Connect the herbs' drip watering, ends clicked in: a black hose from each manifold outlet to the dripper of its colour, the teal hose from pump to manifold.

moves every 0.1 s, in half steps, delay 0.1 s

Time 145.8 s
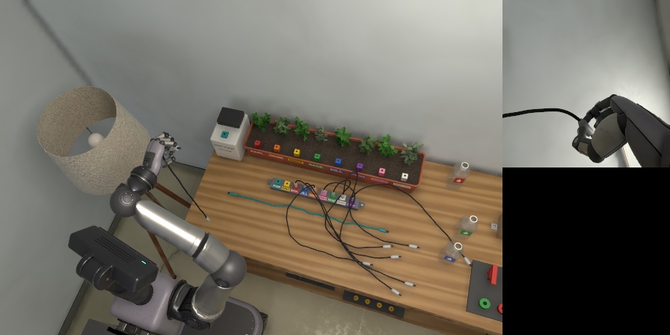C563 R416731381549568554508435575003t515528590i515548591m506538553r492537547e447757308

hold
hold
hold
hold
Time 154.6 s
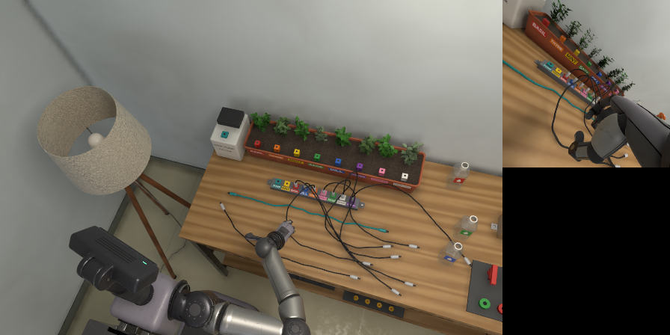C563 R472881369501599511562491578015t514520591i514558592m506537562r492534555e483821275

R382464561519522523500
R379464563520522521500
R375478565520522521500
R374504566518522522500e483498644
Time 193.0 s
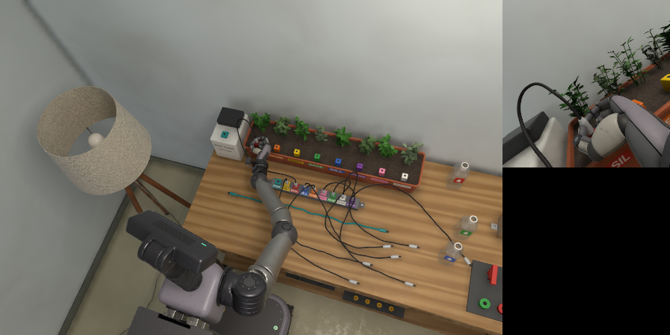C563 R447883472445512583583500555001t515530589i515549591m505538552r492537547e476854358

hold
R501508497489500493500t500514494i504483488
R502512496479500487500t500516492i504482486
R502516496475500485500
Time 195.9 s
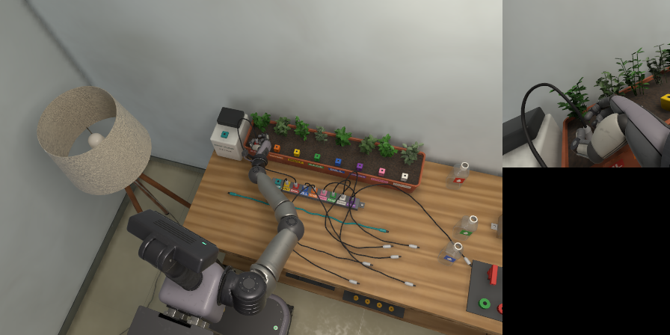C563 R448880472448533579583500555009t515524591i515555592m505537562r492534555e482847360

Ri500495500
Ri501495500
Ri501495500
R497498499t500502500i501495500
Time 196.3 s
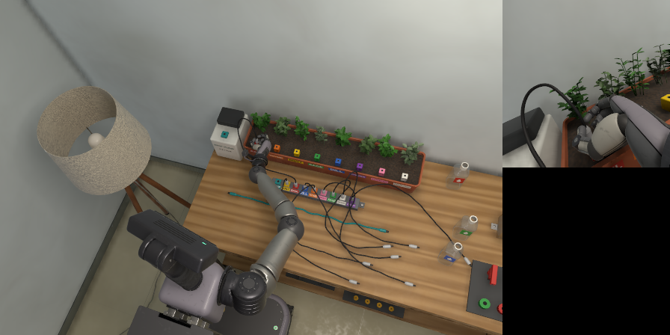C563 R448880472448533579583500555002t515529591i515549592m505537562r492534555e482847360

Rt500503500i501495499
Rt500499500i501495499
Ri501495498
Ri500495498
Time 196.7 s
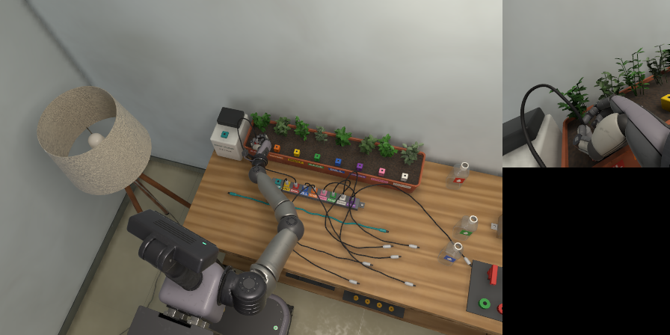C563 R448879472448533579583500555000t515530591i516545593m505537562r492534555e482846360

Rt500502499i500499499
Rt501508497i501494496m500500499r500500499
Rt501511495i502491494m500500497r500500497
R499502498
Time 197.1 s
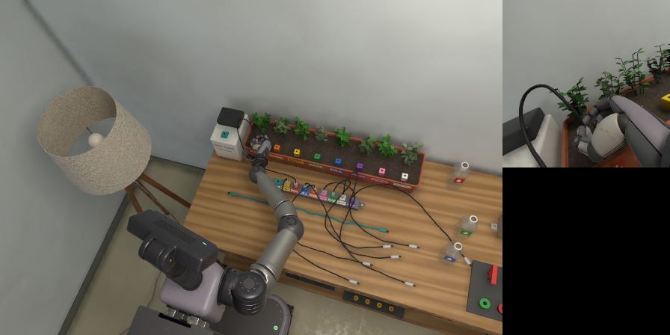C563 R448880472448533579583500555000t515529591i517543592m505537562r492534555e482846360

R499506498m500500497
R497510499t501510495m500500497r500500498
R497514499t501511494i502490493r500500498
R497518499t501513493i502489492m500500497r500500498
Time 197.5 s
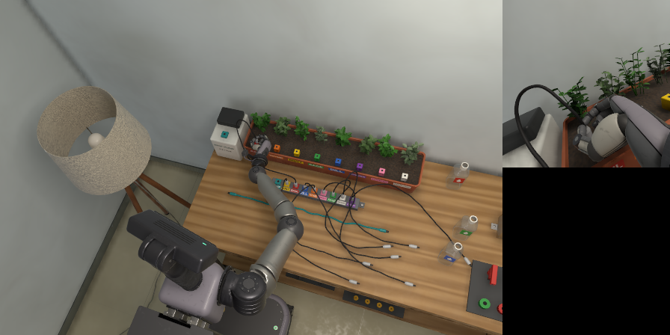C563 R448880472448533579583500555000t515530590i516543592m506537558r492534552e481847360

R497522499t501515492i503487491r500500498
R498526501t502517491i503486490m500500498r500500498
R498530501t502518490i503485489m500500498r500501498
Rt502519489i504484488r500501498
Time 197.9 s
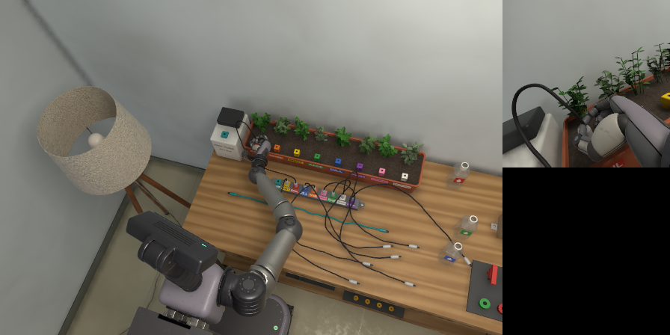C563 R448880472448532579583500555000t515530590i516542591m506537555r492534550e481847360

R500530500m500501498
Rr500501499
Rr500501499
R503530501497500499500
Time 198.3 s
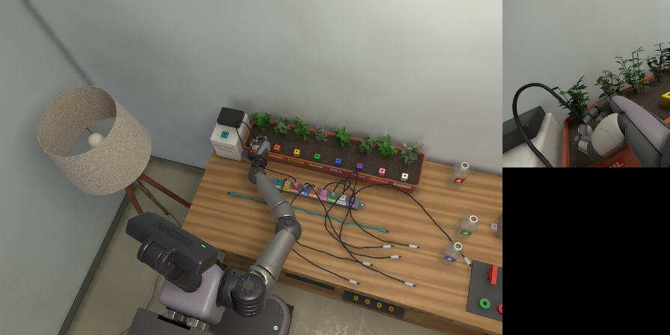C563 R447880472448532579583500555000t516530589i516542590m506538553r492535548e480847360

hold
Rt502521487i504482486
R502534503t503522486i505481485
R502536503
R505540504
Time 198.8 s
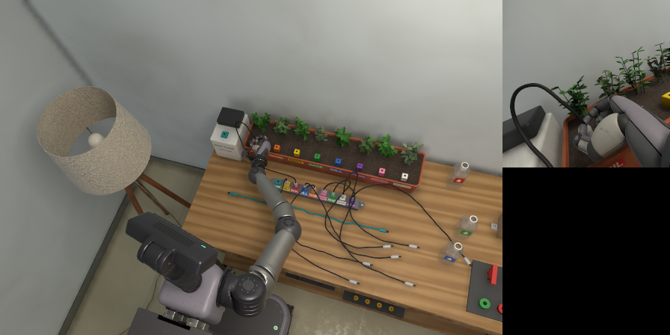C563 R448881472448533579583499555000t516530589i516542590m506538553r492536547e480847361

R505536504
hold
hold
hold
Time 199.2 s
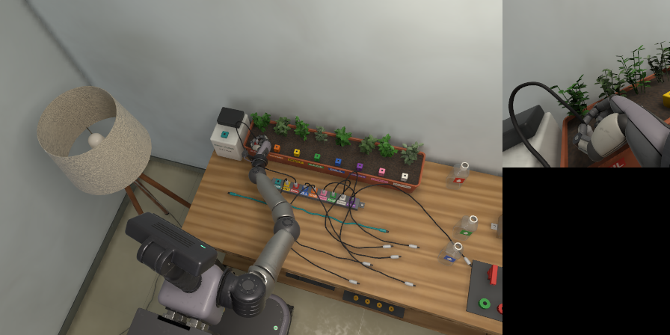C563 R448881473448532579583499556000t516530589i516542589m506538553r492536547e479848361

R502522499
R500512500t501518490i503486490m500500501r500500501
R499502498t500506498i501499498m500498503r500499504
R500494496t498493501i498513501m500498506r500498506
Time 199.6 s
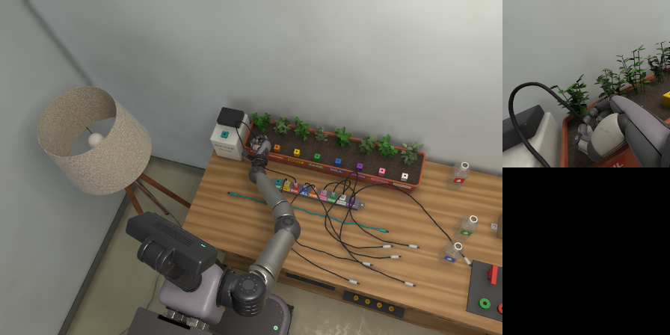C563 R448881473448533579583500555000t516530589i516542590m506538553r492536547e479847361

R513480479t498489502i497516502m500501506r500499505
R527464459t498487502i496516501m500501506r500499505
R537442441t499493501i498508501m500500505e583476456
R545428430t500498500i500502500e591466446
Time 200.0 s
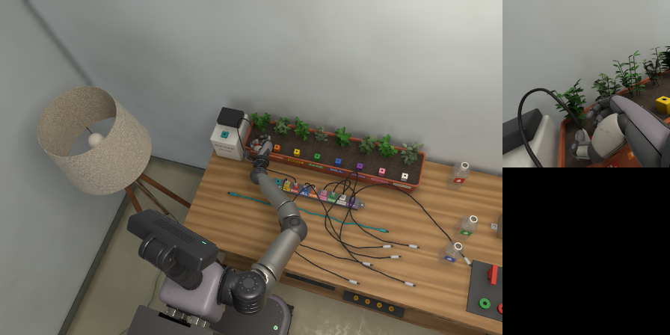C563 R450878469448533579583500555016t514520591i514559591m506537560r492534554e485846359

R551418421497498495500i500499500e595452440
R557414416491494489500
R567424408485492479500t500501500
R572436402478488471500
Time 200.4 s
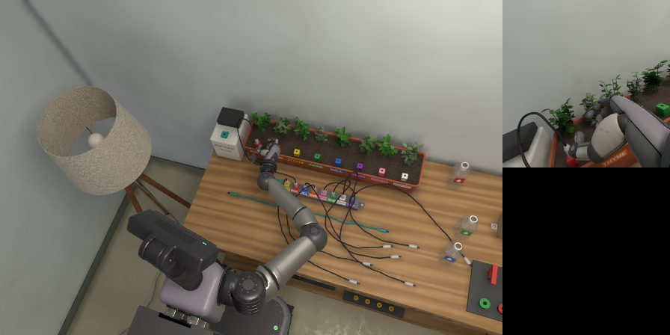C563 R459865456448537577583499556016t514519591i514559591m506536563r492534555e500838349

R577444397475488466500
R580450395474486464500
R582458394474486464500e556432393
R582466394472486463500
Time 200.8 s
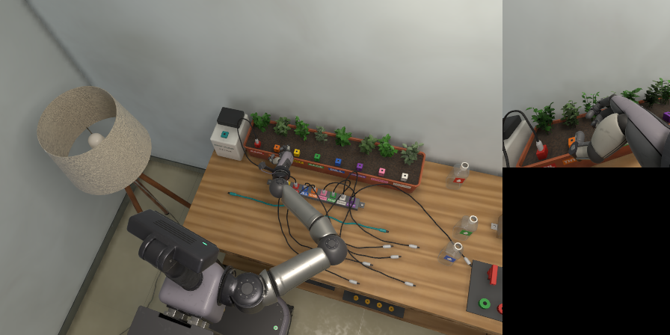C563 R473856439452556568578491562015t514520591i514559591m506536563r492534555e514824335

R581476392472486463500
R581486392472486463500
R581496392472486463500
R580508395473486462500
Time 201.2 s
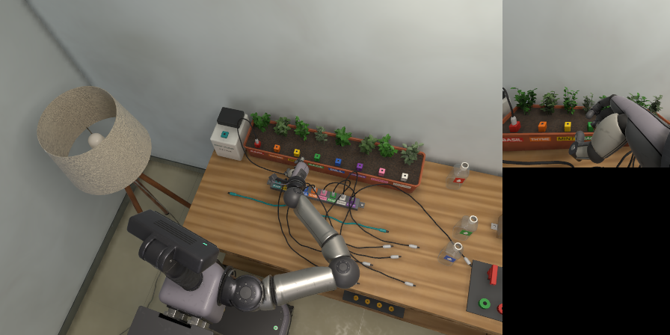C563 R487853421462575554571486570015t514520591i514559591m506536563r492534555e520815316

R576524400473486462500
R570536406473486462500
R567520408472486463500
R567496405472486463500
